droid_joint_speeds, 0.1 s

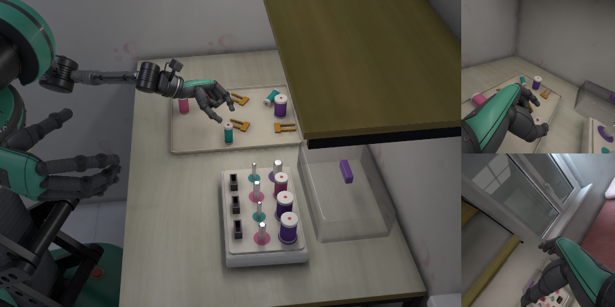R joints 53 41 1 139 52 -86 115, 465 -157 506, 51 84 -16, 84 -53 -10, 96, tips 15 -12 123, 21 106 124, 4 106 125, -13 107 122, -28 104 102. L joints -13 34 13 131 1 -62 105, 490 376 114, 71 -26 -65, -34 -94 0, 25, tips 15 -19 124, 15 -74 125, 7 -44 74, -10 -40 66, -21 -40 59. Torso joints 222. Base. Camera 790 -550 946, -21 67 -71, 96 27 -3

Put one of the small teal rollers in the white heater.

[0.00, 0.00, 0.00, 0.01, 0.00, 0.00, 0.00, 0.00, 0.000, 0.000, 0.000, 0.000, 0.000, 0.000, 0.000, 0.000, 0.000, 0.000, 0.000, 0.000, 0.000, 0.000, 0.000, -0.07, -0.07, -0.02, -0.09, -0.07, 0.17, 0.00, 0.74, 0.000, 0.000, 0.000, 0.000, 0.000, 0.000, 0.000, 0.000, 0.000, 0.000, 0.000, 0.000, 0.000, 0.000, 0.000, 0.000, 0.000, 0.000, 0.00]
